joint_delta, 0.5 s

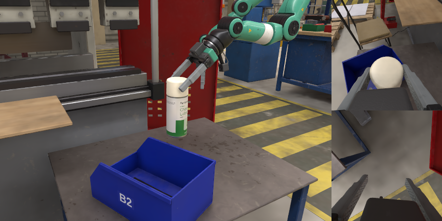R joints -6 43 12 0 -55 6, 400 -155 718, 0 0 -100, 0 -100 0, 80. L joints 40 22 78 0 -49 -1, 437 563 908, 59 49 -64, 64 -77 0, 64. Torso joints 328. Base. Camera 319 1323 1115, 18 -92 -35, -98 -19 0

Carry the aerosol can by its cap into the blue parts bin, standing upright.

R499493516499491501500 L602669250501581500490 B500500500
